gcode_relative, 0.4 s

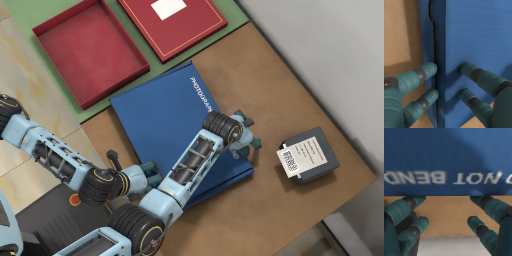R 674 -177 46, 43 -8 -90, 17 99 0, 51, tips 19 -34 131, 19 33 132, -19 33 131, -19 -33 131. L 393 -121 61, 53 -9 -84, 83 -14 54, 26, tips 19 22 131, 19 -20 130, -19 -20 130, -19 22 131. Base. Camera 331 -358 1221, 19 23 -95, 79 -61 1

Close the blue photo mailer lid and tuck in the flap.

T1 G91 G1 X0.0 Y0.0 Z0.0 A0.0 B0.0 C0.0 S50.0
T1 M100 (index) 0.0 -0.3 -1.1
T2 G91 G1 X-0.2 Y0.2 Z-10.2 A0.0 B0.0 C0.0 S30.6
T2 M100 (thumb) 0.0 1.7 -0.6
T2 M100 (index) 0.0 -2.5 0.4
T2 M100 (middle) 0.0 -1.4 0.1
T2 M100 (ring) 0.0 1.0 0.6
